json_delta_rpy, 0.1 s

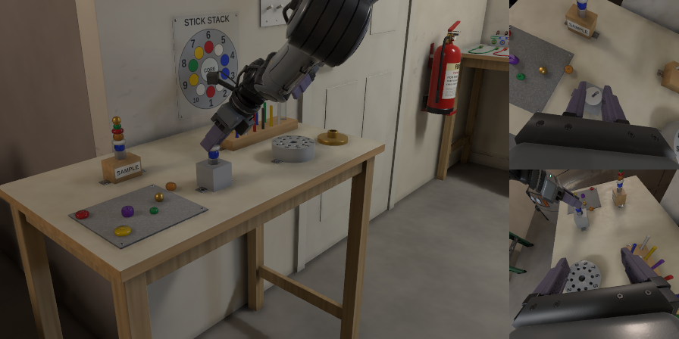R 442 -75 171, 17 81 -57, 98 -21 -1, 94. L 457 234 107, 65 4 -76, 6 -100 1, 30. Base. Camera -189 1100 469, 48 -79 -37, -85 -52 -1

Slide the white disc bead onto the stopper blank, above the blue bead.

{"left": {"position": {"x": 0.2, "y": -0.1, "z": -0.7}, "grip": 0.22}}
